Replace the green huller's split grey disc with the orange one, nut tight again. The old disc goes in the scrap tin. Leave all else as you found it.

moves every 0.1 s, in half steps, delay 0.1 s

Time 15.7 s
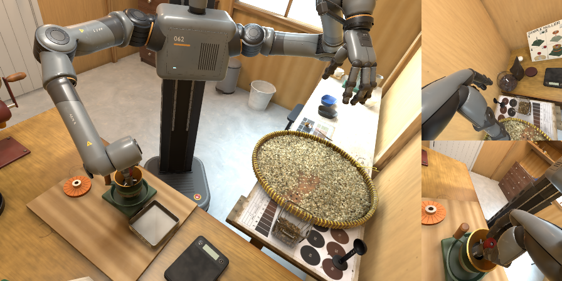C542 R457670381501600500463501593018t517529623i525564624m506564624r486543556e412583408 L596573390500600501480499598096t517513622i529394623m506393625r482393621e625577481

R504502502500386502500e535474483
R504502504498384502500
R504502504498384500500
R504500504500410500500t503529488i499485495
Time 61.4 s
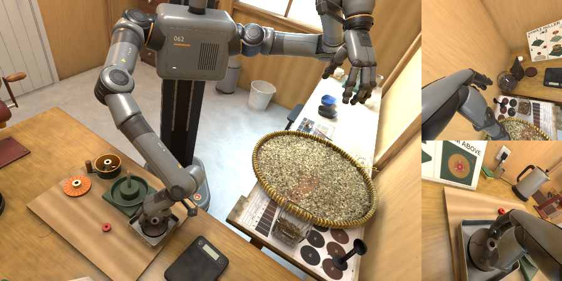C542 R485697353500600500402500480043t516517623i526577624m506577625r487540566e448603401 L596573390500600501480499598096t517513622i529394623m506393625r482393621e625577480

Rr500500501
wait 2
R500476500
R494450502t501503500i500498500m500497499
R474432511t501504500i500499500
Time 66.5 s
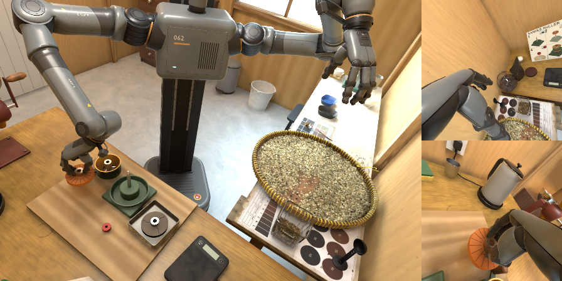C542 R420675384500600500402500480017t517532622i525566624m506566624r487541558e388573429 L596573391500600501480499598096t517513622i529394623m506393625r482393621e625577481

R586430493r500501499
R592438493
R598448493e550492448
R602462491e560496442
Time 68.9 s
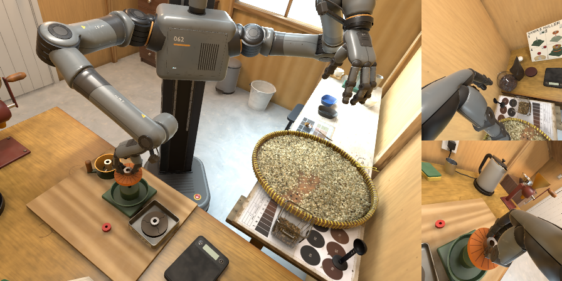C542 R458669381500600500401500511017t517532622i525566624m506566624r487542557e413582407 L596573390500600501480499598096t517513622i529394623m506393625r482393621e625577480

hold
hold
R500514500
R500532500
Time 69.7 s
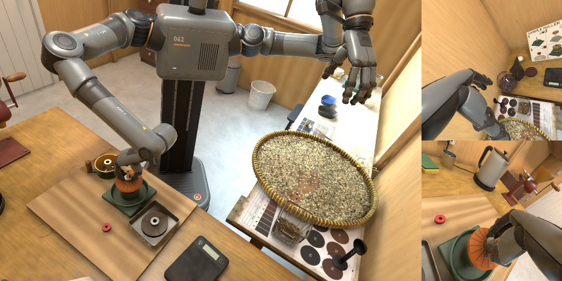C542 R458679381499600500401499511017t517532622i525566624m506566624r487542557e415588406 L596573390500600501480499598096t517513622i529394623m506393625r482393621e625577480

R500526500
R500520502t503520493i499489497m500489496
R500512502500502498500t501507498i500496499m500496499
Rt500499500i500501500m500501500
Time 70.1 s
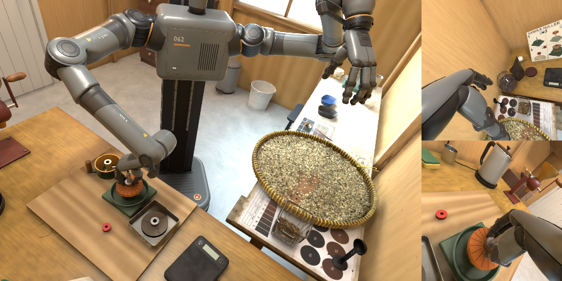C542 R458684381500600500401500511018t517531623i525566624m506566624r487542557e416590405 L596573390500600501480499598096t517513622i529394623m506393625r482393621e625577480

R500500500500500500500t500499500i500501500m500501500
R500500500t500499500i500502500m500502500
Rt500498500i500502500m500502500
Rt500493500i501506500m500506500r500499501
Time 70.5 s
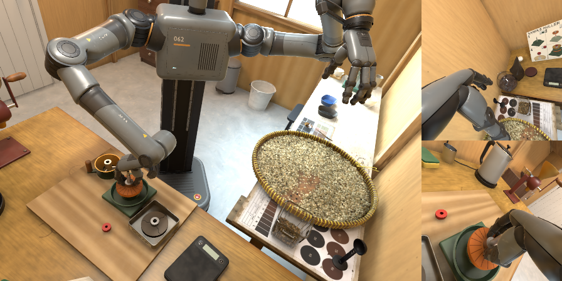C542 R458684381500600500401500511023t517529623i525569624m506569624r487542557e416590405 L596573390500600501480499598096t517513622i529394623m506393625r482393621e625577480

Rt500488500i501510500m500511500r500499505
Ri501507500m500508500r500498506
Ri500503500m500503500r500499506
Rt500498500m500499500r500500505
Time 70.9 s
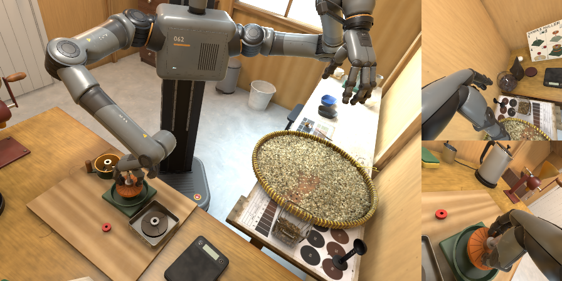C542 R458684381500600500401500511043t517518623i526577624m506578624r487540563e416590405 L596573390500600501480499598096t517513622i529394623m506393625r482393621e625577480

hold
Rt500500501r500500502
Rt500500501
hold
R500496500
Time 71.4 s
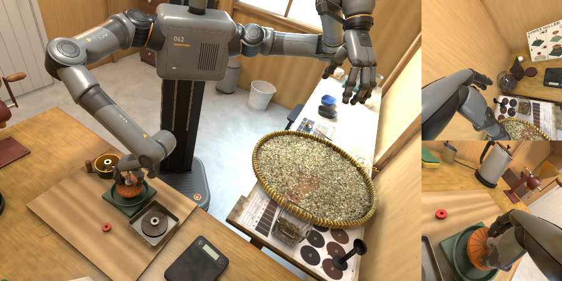C542 R458684381500600500401500511043t517517624i526577624m506577624r487540566e416590405 L596573390500600501480499598096t517513622i529394623m506393625r482393621e625577480

R500476500
R500452500
R500426500
R496410504
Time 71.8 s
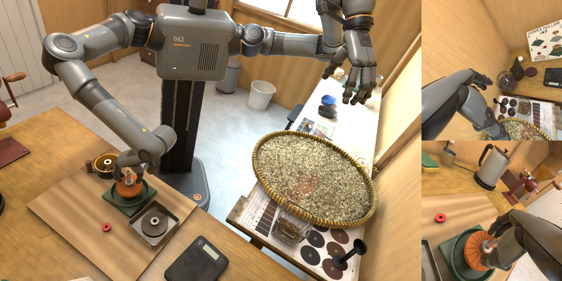C542 R458675381500600500401500511043t517517624i526577624m506577624r487540566e414585406 L596573390500600501480499598096t517513622i529394623m506393625r482393621e625577480

R481424521
R461452541t500503500i500498500m500498500
R444490558t500505500i500496500m500496500
R436520566t500505500
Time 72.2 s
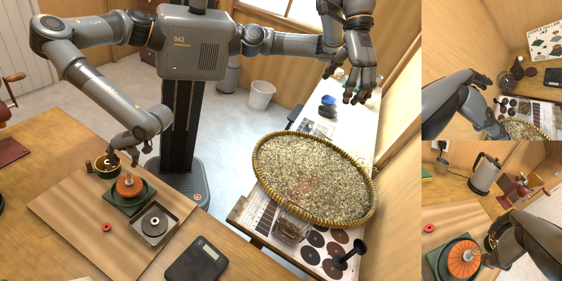C542 R451664388500600500401500511039t517519624i526575624m506575624r487540566e404578413 L597573390500600501480499598096t517513622i529394623m506393625r482393621e625577480

R434540570i500496501m500496501
R436548568t500504499i500499500m500499500
R442554562t501514497i499494499m500494498r500500498e465504533
R448556556t499500500i500499500m500499500r500500501e473506527
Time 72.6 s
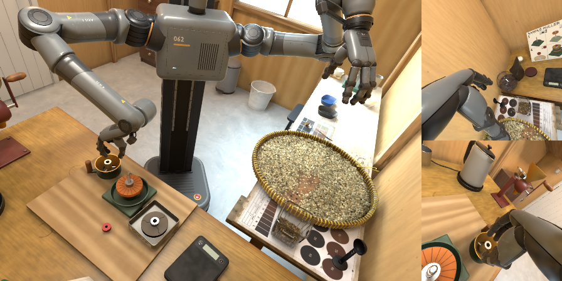C542 R437674403500600500401500511028t517527623i526571624m506571624r487540566e394579421 L596573390500600501481499598096t517513622i529394623m506393625r482393621e625577480

R463550541t500496501r500500501e484510514
R479540523
R492524508
Rt500499500
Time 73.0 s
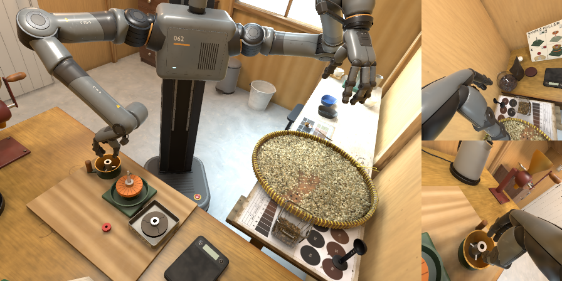C542 R432682409500600500401500511031t517523624i526571625m506571625r487540567e392581423 L596573390500600501480499598096t517513622i529394623m506393625r482393621e625577480

R500500500
hold
R500502500
R498516494
R494530490
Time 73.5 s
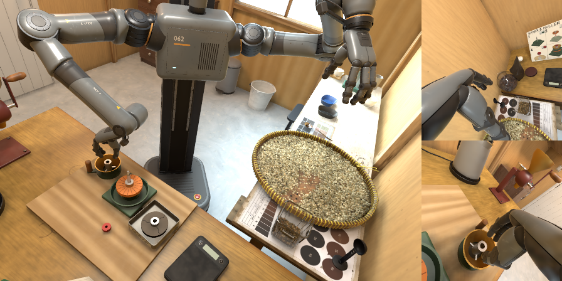C542 R432683409500600500401500511031t517523624i526571625m506571625r487540567e393582423 L596573390500600501480499598096t517513622i529394623m506393625r482393621e625577481

R496536492
R498538498
R500532502
R500522502
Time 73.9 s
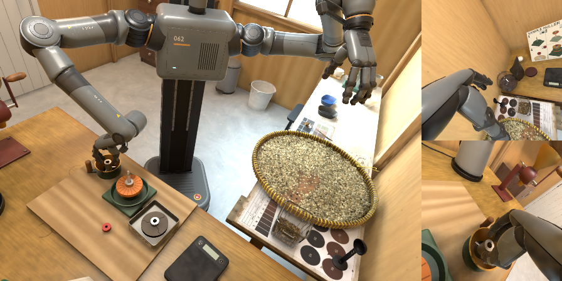C542 R431691407500600500401500511031t517523624i526571625m506571625r487540567e395586420 L596573390500600501480499598096t517513622i529394623m506393625r482393621e625577481

R500512500
R500504500
hold
hold
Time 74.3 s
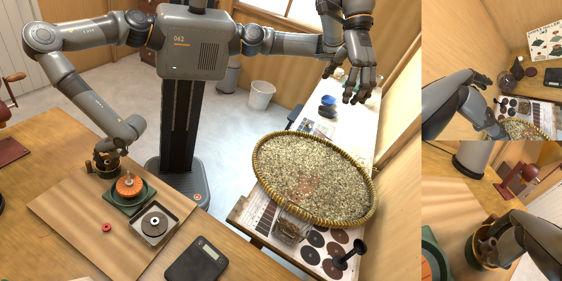C542 R431693407500600500401500511031t517523624i526571625m506571625r487540567e395587420 L596573390500600501480499598096t517513622i529394623m506393625r482393621e625577480

Rt500503500i500497500m500497500
Rt500505500i499494500m500495500
Rt500505500m500495500
Rt500505500i499494500m500497500
Rt500504500i500499500m500500499
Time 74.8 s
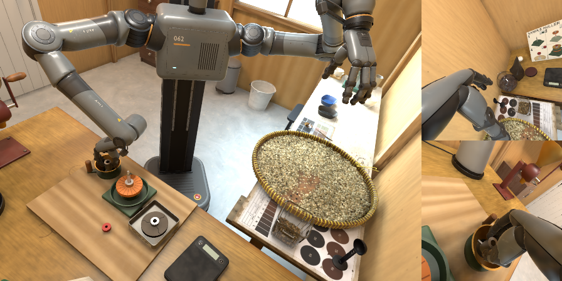C542 R431693407500600500401500511021t517528624i525565625m506567625r487540567e395587420 L596573390500600501481499598096t517513622i529394623m506393625r482393621e625577480

Rt500504500
Rt500507498i500494498m500495498r500500499
Rt502523491i499485495m500486495r500500497
Rt505536482i498477491m500479491
Rt506539480i498477491m500479491r500500497
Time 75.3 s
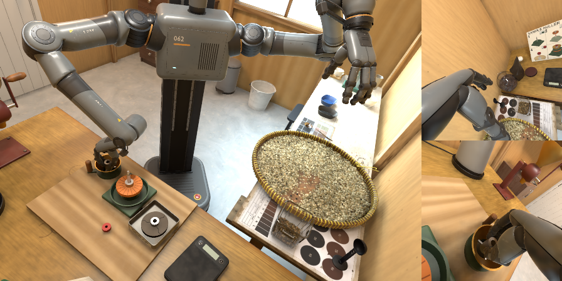C542 R431693407500600500401500511015t517532623i525563624m506565624r487540564e395587420 L596573390500600501480499598096t517513622i529394623m506393625r482393621e625577480

R500494500t505532485i498481493m500483493r500500497
R500474500t504526489i499485495m500486495r500500497
R502448498t503523491i499486495m500487495r500500497
R506420494i499485494m500486494r500500497
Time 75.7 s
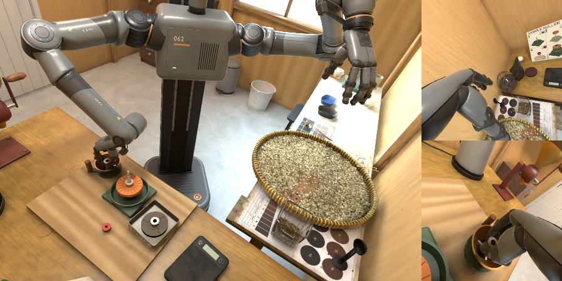C542 R431688407500600500401500511015t517533623i525563625m506566625r487540561e394584421 L596573390500600501480499598096t517513622i529394623m506393625r482393621e625577480

R514398488
R523394477r500501498
R533400467
R543410459t503522491i499486495m500487494r500501498
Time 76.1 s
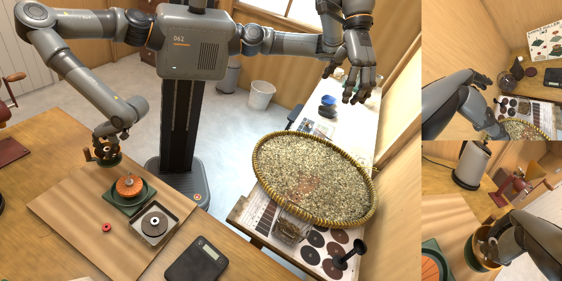C542 R436667403500600500401500511015t517532623i525563624m506565625r487541558e392575425 L596573390500600501480499598096t517513622i529394623m506393625r482393621e625577480

R548418450e529476475
R556428444e543478463
R562440438t504526489i499484495m500485494r500501499
R568462434t504529488i499483494m500484493
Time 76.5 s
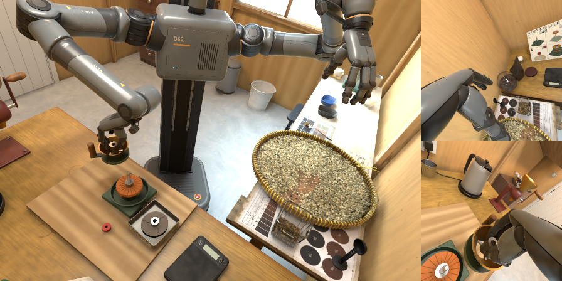C542 R447652391500600501401500512015t517532623i525563625m506565624r487542557e399571418 L596573390500600501480499598096t517513622i529394623m506393625r482393621e625577480

R566486436t504529487r500501500
R547512455t504528488m500485493
R523528475t504527489i499484494m500485494
R506522494t504526489m500486494
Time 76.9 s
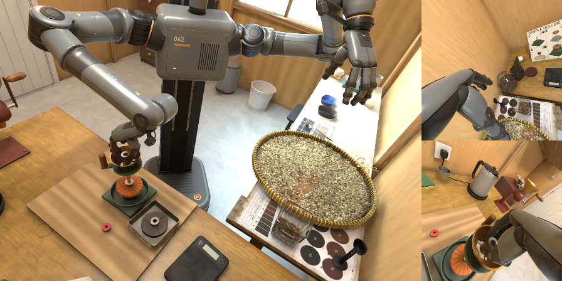C542 R458654380500600501401500512015t517532623i525563625m506565624r486543557e410574410 L597573390500600501480499598096t517513622i529394623m506393625r482393621e625577480

R500506502t504525490i499485494
Rt504524490
Rt504523491i499486495m500487494
R500498500
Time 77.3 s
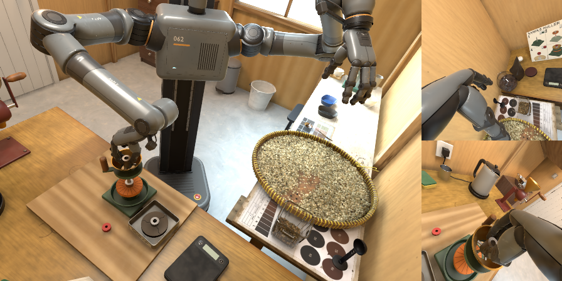C542 R458655381500600500401500511015t517532623i525563625m506565624r486543557e410575409 L596573390500600501481499598096t517513622i529394623m506393625r482393621e625577480

R498510500t503524491
R496522502
R498524502
R500520502500502500500
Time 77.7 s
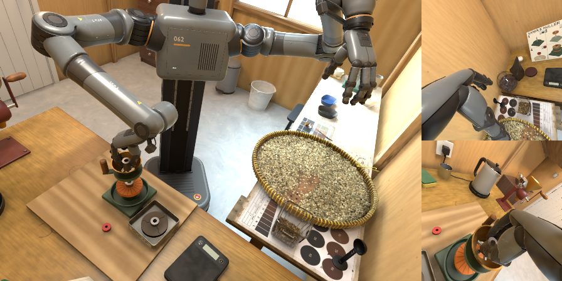C542 R457659381500600500401500512015t517532623i525563625m506565624r486543557e410577409 L596573390500600501480499598096t517513622i529394623m506393625r482393621e625577480

R500516502500506500500
R500516502500510500500
R500516502500512500500
R500516502500512500500
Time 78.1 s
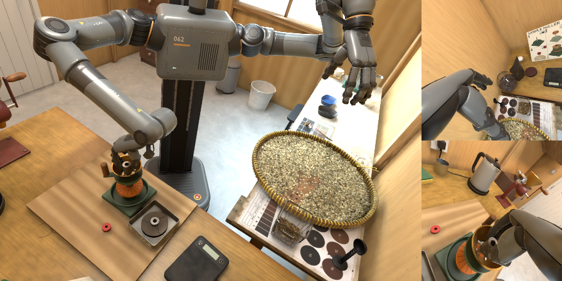C542 R457663381500600500402500518015t517532623i525563625m506565624r486543557e411579408 L596573390500600501480499598096t517513622i529394623m506393625r482393621e625577480

R500514500500512502500
R500514500500510502500
R500508502500506500500
hold
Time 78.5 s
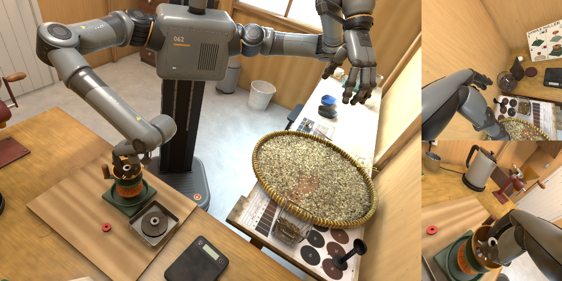C542 R457667381500600500403500525015t517532623i525563625m506565624r486543557e412582407 L596573390500600501480499598096t517513622i529394623m506393625r482393621e625577480

hold
hold
hold
R500494502
hold
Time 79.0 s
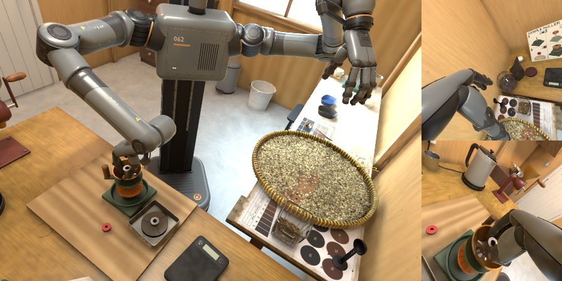C542 R457667381500600500403500525015t517532623i525563625m506565624r486543557e412582407 L596573390500600501480499598096t517513622i529394623m506393625r482393621e625577480

R500494502
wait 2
R500510502
R502522502
R502528502
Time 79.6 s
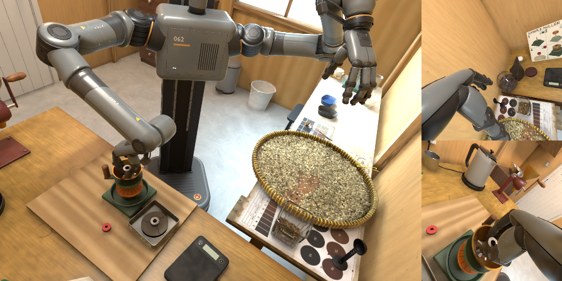C542 R457668381500600500403500525015t517532623i525563625m506565624r486543557e413583407 L596573390500600501480499598096t517513622i529394623m506393625r482393621e625577480

R500524502
R500520502
R500518502t502519493i499489496m500490496
Rt501507498i500496499m500496499
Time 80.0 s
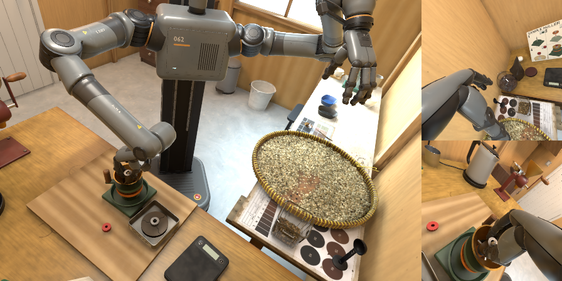C542 R458674381500600500403500525015t517532623i525563625m506565624r486543557e414586406 L596573390500600501480499598096t517513622i529394623m506393625r482393621e625577480

Rt500499500i500501500m500501500
Rt500499500i500501500m500501500
R500498502t500499500i500502500m500502500
Rt500499500i500502500m500502500
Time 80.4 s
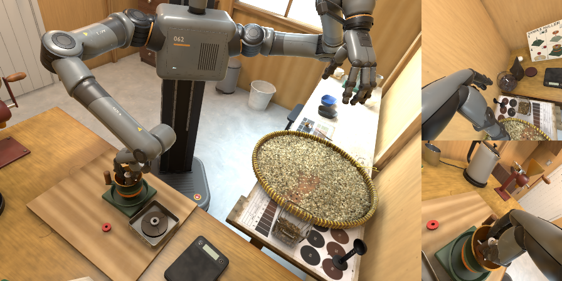C542 R458675381500600500403500525020t517529623i525565625m506567625r486543557e414586406 L596573390500600501481499598096t517513622i529394623m506393625r482393621e625577480

Rt500494500i501506500m500506500r500499502
Rt500493500i501506500m500504500r500499505
Rt500495500i500504500m500502500r500499505
Ri500501500r500499506
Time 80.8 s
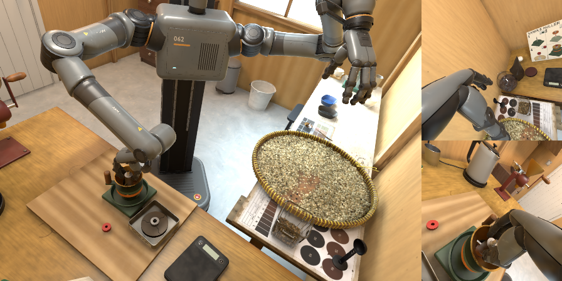C542 R458675381500600500403500525031t517523623i526571625m506571625r487542560e414586406 L596573390500600501480499598096t517513622i529394623m506393625r482393621e625577480

Rr500499505
Rr500499504
hold
hold
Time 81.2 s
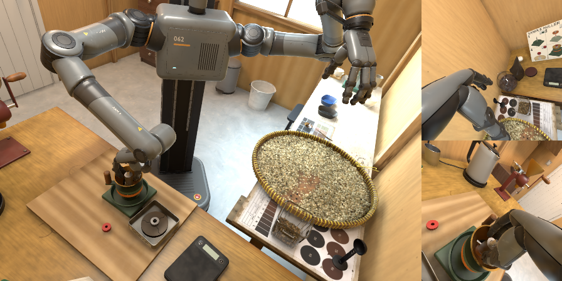C542 R458675381500600500403500525032t517523623i526571625m506571625r487540566e414586406 L596573390500600501480499598096t517513622i529394623m506393625r482393621e625577480

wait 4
R500474498
R498448494
R491444474500490500500
R482460449500478500500t500497501i500503500m500503500
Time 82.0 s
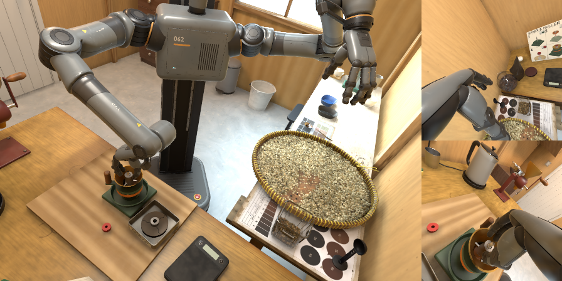C542 R457668380500600500403500524032t517523623i526571625m506571625r487540566e412582407 L596573390500600501480499598096t517513622i529394623m506393625r482393621e625577480

R478500423500468500500
R473538411498464500500t500498500i500502500m500502500
R473562411498462500500
R473572417498462500500
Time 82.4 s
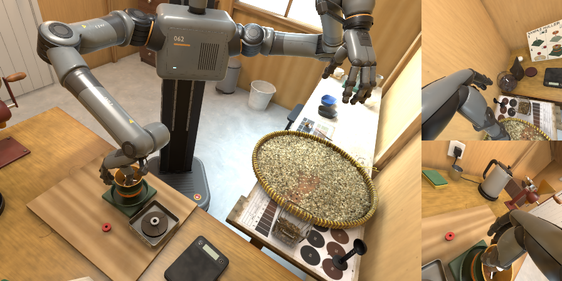C542 R452670363500600500400500501037t517520624i526574625m506574625r487540566e414583406 L596573390500600501480499598096t517513622i529394623m506393625r482393621e625577480

R476580427498462500500
R480584439498464500500
R489576458498470500500
R495558478498478500500
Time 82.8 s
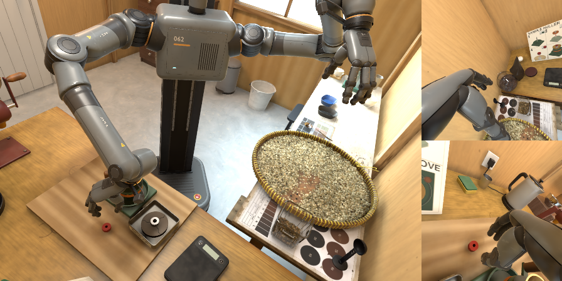C542 R447687349499600501403500475037t517520623i526574625m506574625r487540566e419591404 L596573390500600501480499598096t517513622i529394623m506393625r482393621e625577480

R498532494
R500512500498496498500
hold
hold
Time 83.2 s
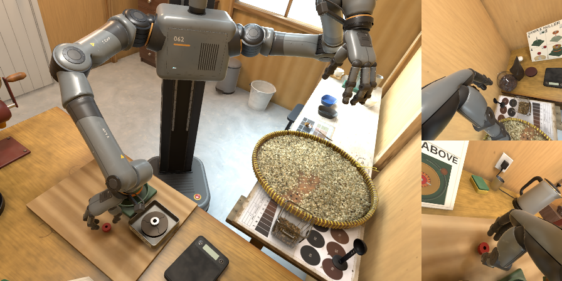C542 R447693347500600500405500467037t517520623i526574625m506574625r487540566e419593404 L596573390500600501480499598096t517513622i529394623m506393625r482393621e625577480

R500514500
R500526500
R500530500
R502526500
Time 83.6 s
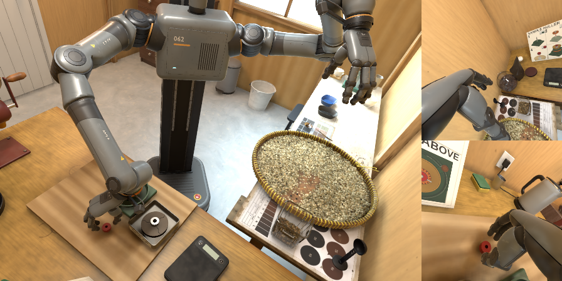C542 R447696347500600500405500467037t517520623i526574625m506574625r487540566e420595404 L596573390500600501480499598096t517513622i529394623m506393625r482393621e625577480

R500522502
R500518502
R500510500
hold
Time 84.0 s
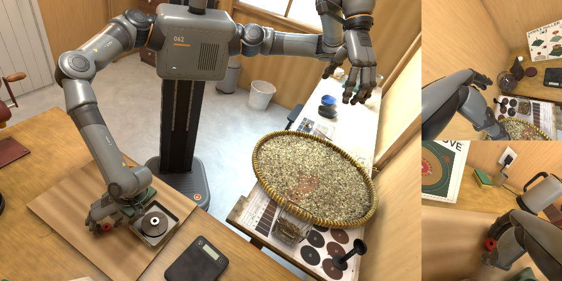C542 R447701347500600500406500467037t517520623i526574625m506574625r487540566e422598404 L596573390500600501480499598096t517513622i529394623m506393625r482393621e625577480

hold
Rt500503500i500496500m500497500
Rt500509500i499491500m500491500
Rt500510500i499491500m500491500
Rt500508499i500496499m500496499
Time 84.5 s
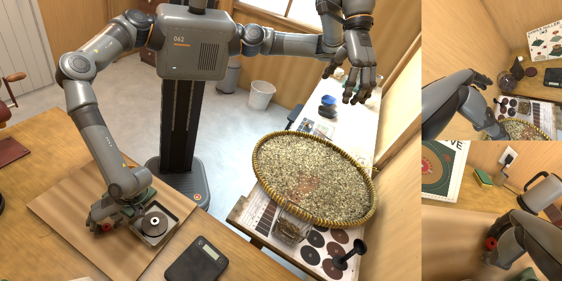C542 R447701347500600500406500467026t517525624i525568625m506568625r487540566e422598404 L596573390500600501480499598096t517513622i529394623m506393625r482393621e625577480

R500500500t500498500i500498500m500499500
Rt501510497i499493498m500494498r500500499
Rt502522493i499486496m500488495r500500497
Rt504531488i499484494m500485493
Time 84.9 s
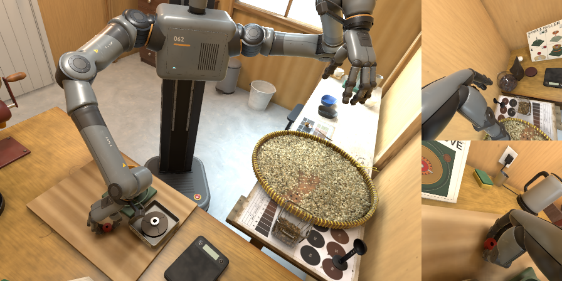C542 R447701347500600500405500467020t517528623i525564625m506565624r487540566e422598404 L596573390500600501480499598096t517513622i529394623m506393625r482393621e625577480

R500496500m500486494r500500497
R500478500500494500500i499484494m500486494r500500497
R500454502500486500500i499484495
R502428508500468500500r500500497
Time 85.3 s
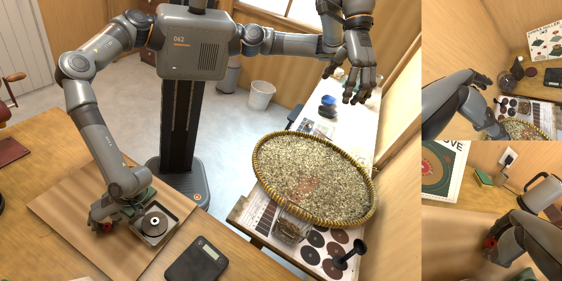C542 R447698347500600500407500464018t517529623i525564624m506564624r487540562e419594404 L596573390500600501480499598096t517513622i529394623m506393625r482393621e625577480

R504412516500448500500e447420522 Le500498500
R507406530500438500500r500501497
R511410542500436502500
R516418554500436502500
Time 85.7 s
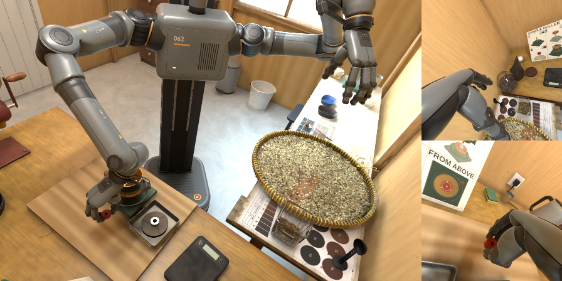C542 R449679351500600500426500432018t517529623i525564625m506564624r487541558e406577411 L596573390500600501480499598096t517513622i529394623m506393625r482393621e625577480

R520426563500436500500r500501499
R522438573500436500500
R525450581502436500500
R525464587502438500500
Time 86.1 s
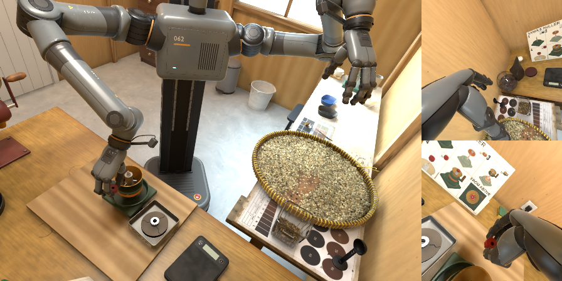C542 R453664365499600499466499406018t517529623i525564625m506564624r487542557e393568425 L596573390500600501481499598096t517513622i529394623m506393625r482393621e625577480

R525480585500442500500
R520502563500454500500
R513518538502468498500
R504518516502484498500
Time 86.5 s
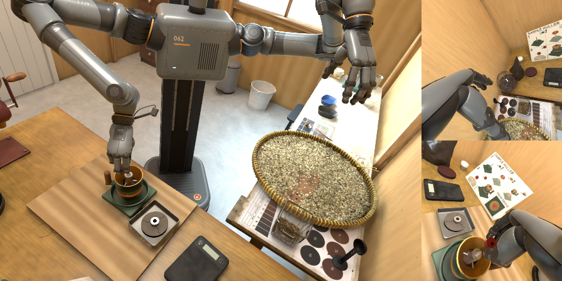C542 R458662381499600499504499400018t517529623i525564625m506564624r487542557e387566435 L596573391500600501481499598096t517513622i529394623m506393625r482393621e625577480

R500508504502494500500
hold
hold
R500506500
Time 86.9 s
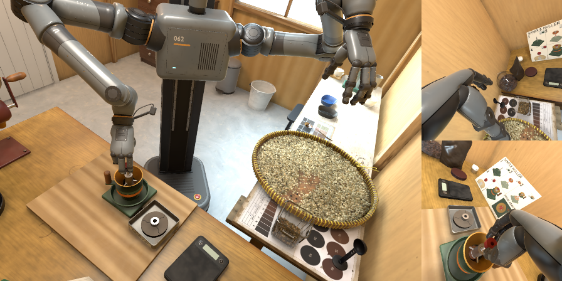C542 R458663382500600500509500400018t517529623i525564625m506564624r487542557e386567435 L596573390500600501480499598096t517513622i529394623m506393625r482393621e625577480

R498512500
R498516500500494500500
R500514500500484500500
R500512500500476500500
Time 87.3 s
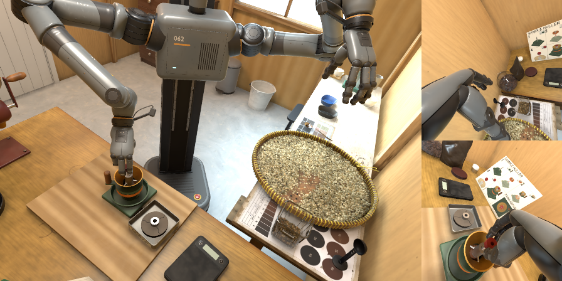C542 R458666382500600500512500401018t517529623i525564625m506564624r487542557e386567435 L596573390500600501480499598096t517513622i529394623m506393625r482393621e625577480

R498512500500470498500
R498514502500468498500
R498516502500470500500
R498510502500482500500
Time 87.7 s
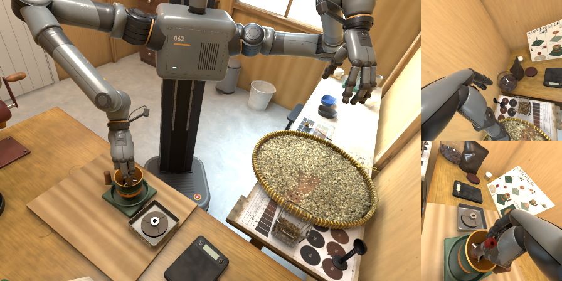C542 R458668382500600500534500406018t517530623i525564625m506564624r487542557e385568437 L596573390500600501480499598096t517513622i529394623m506393625r482393621e625577481

hold
R500500504500498500500
hold
Ri499482493r500501499
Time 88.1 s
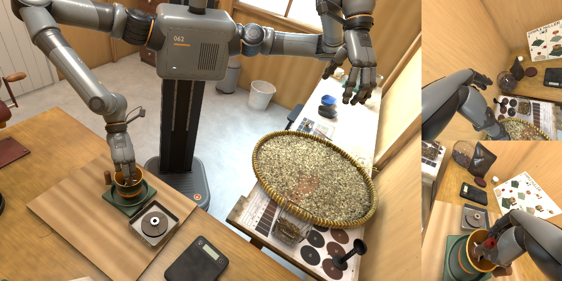C542 R458669382500600499539500408018t517530623i525564625m506565624r487542557e385568437 L596573390500600501480499598096t517513622i529394623m506393625r482393621e625577480

R500502504502508500500
R502502504502544500500t504527490i499483494m500486495
R502500502502582500500
R504500500502606500500e548518424
